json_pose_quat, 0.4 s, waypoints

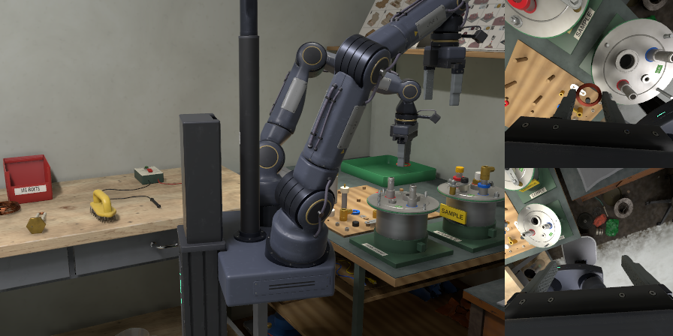R 413 -162 495, 0 0 -100, 0 -100 0, 110. L 503 180 253, 0 1 -100, -69 -73 0, 43. Base. Camera -293 -1360 655, 19 95 -25, 98 -20 -1
{"right": {"position": [0.413, -0.162, 0.495], "rotation": [0.001, 1.000, 0.000, -0.001], "gripper": 0.110}, "left": {"position": [0.503, 0.180, 0.253], "rotation": [0.002, -0.929, 0.370, 0.002], "gripper": 0.043}, "base": [0.000, 0.000, 0.000]}

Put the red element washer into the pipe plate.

{"right": {"rotation": [0.000, 1.000, 0.000, -0.001]}, "left": {"position": [0.487, 0.088, 0.210], "rotation": [-0.001, -0.922, 0.386, 0.000], "gripper": 0.034}}
